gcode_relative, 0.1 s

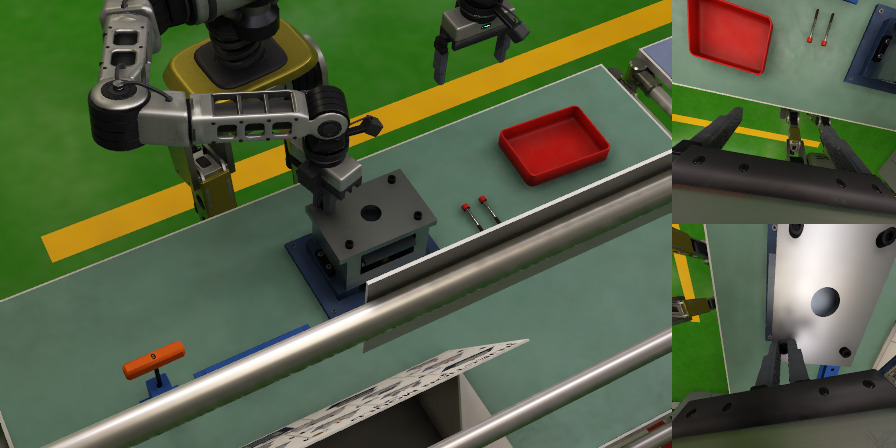R 443 -118 1068, 0 0 -100, 98 21 0, 12. L 371 224 1131, 0 0 -100, -11 -99 0, 110. Base. Camera 1295 -699 2374, -49 35 -80, 56 83 2

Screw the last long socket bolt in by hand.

T1 G91 G1 X0.0 Y0.0 Z0.0 A-0.1 B-0.1 C-12.9 S0.0
T2 G91 G1 X0.0 Y0.0 Z0.0 A0.0 B0.0 C0.0 S110.0
